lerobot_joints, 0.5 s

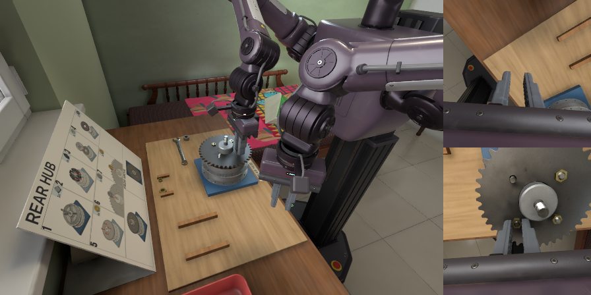R joints 127 14 -119 115 -58 25 10, 389 -22 132, 0 0 -100, -1 -100 0, 14. L joints 142 47 -133 125 -70 26 33, 399 217 168, 0 0 -100, 80 -60 0, 19. Torso joints 666. Base. Camera 633 459 552, -28 -74 -61, -94 34 2
{"right_j1.pos": 127.5, "right_j2.pos": 13.9, "right_j3.pos": -118.7, "right_j4.pos": 115.1, "right_j5.pos": -58.1, "right_j6.pos": 25.3, "right_j7.pos": 9.9, "right_grip.pos": 13, "left_j1.pos": 141.6, "left_j2.pos": 47.0, "left_j3.pos": -133.1, "left_j4.pos": 125.1, "left_j5.pos": -69.6, "left_j6.pos": 25.6, "left_j7.pos": 32.7, "left_grip.pos": 17, "t1.pos": 665.5, "forward.pos": 0.0, "left.pos": 0.0, "turn_left.pos": 0.0}

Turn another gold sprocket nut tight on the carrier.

{"right_j1.pos": 121.2, "right_j2.pos": 15.6, "right_j3.pos": -112.4, "right_j4.pos": 112.9, "right_j5.pos": -65.9, "right_j6.pos": 22.6, "right_j7.pos": 69.9, "right_grip.pos": 6, "left_j1.pos": 141.7, "left_j2.pos": 47.0, "left_j3.pos": -133.0, "left_j4.pos": 125.0, "left_j5.pos": -69.8, "left_j6.pos": 25.8, "left_j7.pos": 32.6, "left_grip.pos": 17, "t1.pos": 664.2, "forward.pos": 0.1, "left.pos": 0.0, "turn_left.pos": 0.0}
